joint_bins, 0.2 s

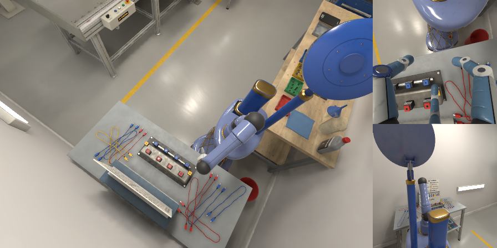R joints -10 16 -24 106 0 82 -60, 369 -79 219, -41 -1 -91, 63 72 -29, 84, tips 0 -56 147, 41 24 147, -41 24 147. Torso joints 560. Base. Camera 660 -134 1315, -35 -15 -92, -54 84 7

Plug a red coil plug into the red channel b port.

120 161 131 111 139 134 170 118 128 132 128 123 125 128 133 125 128 128 128 128 128
